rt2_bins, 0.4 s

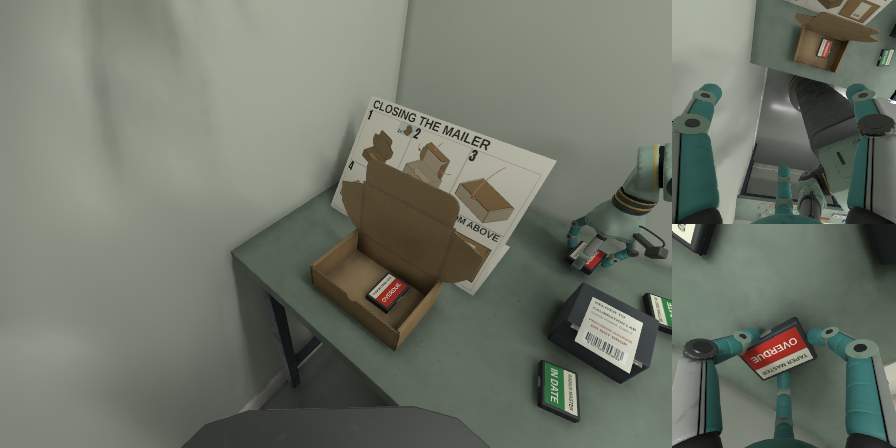R 552 -571 31, 0 0 -100, 40 92 0, 60, tips 0 -39 146, 32 19 146, -34 19 146. L 506 96 543, 0 0 -100, 0 -100 0, 142, tips 0 82 147, 71 -41 147, -71 -41 147. Base. Camera 110 -5 571, 72 -1 -69, -2 -100 0

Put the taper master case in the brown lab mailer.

0 102 159 173 128 128 128 173 128 128 128 128 128 128 128 128 128 128 128 128 128 128 128 0 128 128 128 128 128 128 128 128 128 128 128 128
